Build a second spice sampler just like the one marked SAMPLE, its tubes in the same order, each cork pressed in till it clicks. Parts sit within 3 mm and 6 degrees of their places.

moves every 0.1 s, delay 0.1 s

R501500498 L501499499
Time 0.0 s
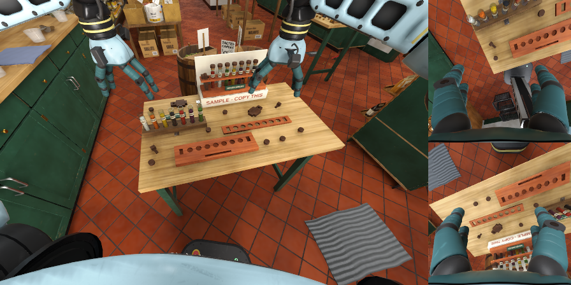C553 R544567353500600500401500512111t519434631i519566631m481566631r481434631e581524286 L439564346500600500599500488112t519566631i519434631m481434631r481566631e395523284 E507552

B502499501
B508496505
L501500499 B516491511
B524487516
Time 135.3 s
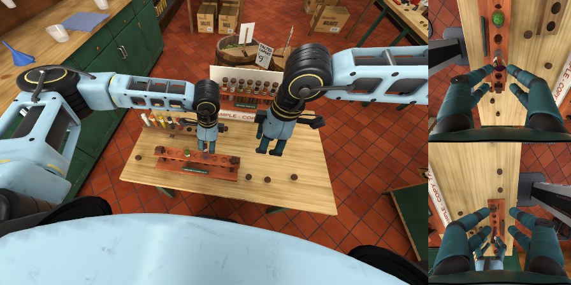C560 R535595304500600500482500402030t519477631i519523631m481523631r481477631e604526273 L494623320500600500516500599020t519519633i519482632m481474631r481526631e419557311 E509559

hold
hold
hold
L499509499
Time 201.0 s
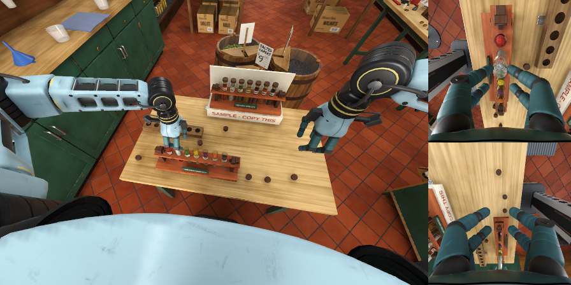C560 R566595306500600500482500402030t519477631i519523631m481523631r481477631e620535252 L465626324499600496518504598020t519519631i519483632m481473631r481526631e396551299 E509559

L500534499
L500531498
L500526499
L500518498
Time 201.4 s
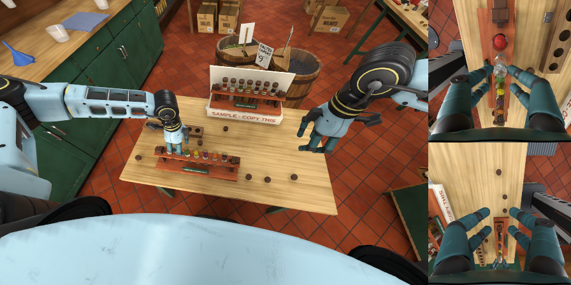C560 R566595306500600500482500402030t519477631i519523631m481523631r481477631e620535252 L465636324499600496518504598020t519519631i519483632m481473631r481526631e398554300 E509559

L500513499
hold
hold
hold
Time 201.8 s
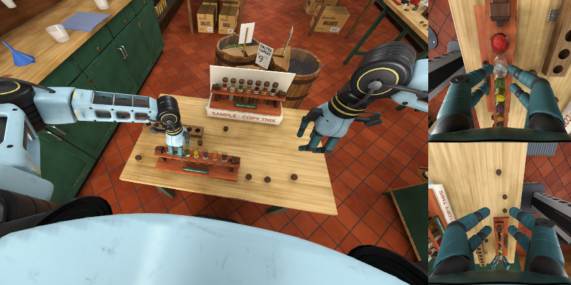C560 R566595306500600500482500402030t519477631i519523631m481523631r481477631e620535252 L465641324499600496518504598020t519519631i519483632m481473631r481526631e399556301 E509559

hold
Lt500499500i500501499
Lt500501500i500501500
Lt500502500i500498500m500498500r500502500
L499498499t500504500i500497500m500495500r500505500
L499486499i500496500m500498500r500502500
L500475499t500503500m500502500r500499500
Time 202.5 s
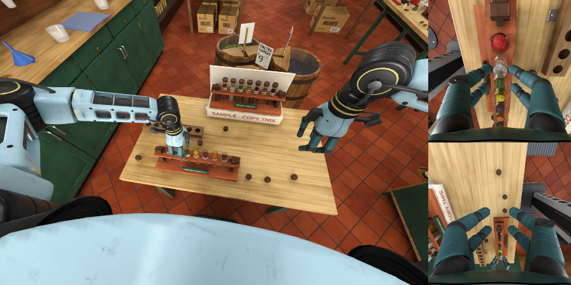C560 R566595306500600500482500402030t519477631i519523631m481523631r481477631e620535252 L465640324499600496518504598025t519522631i519480632m481471631r481529631e399556301 E509559

L500476499t500503500i500493499r500497500
Li500495499
L500494499t500502500
hold
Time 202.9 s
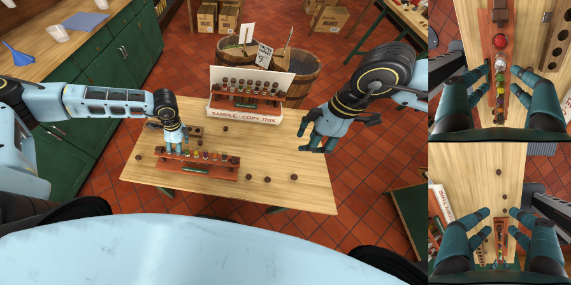C560 R566595306500600500482500402030t519477631i519523631m481523631r481477631e620535252 L465634324500600497518503598035t519525631i519474631m481474631r481527631e398554300 E509559

L500499499
hold
L497494499500498500500t500499500i500502500m500501500r500499500
L493486499500494500500t500494499i500510498m500509498r500490498
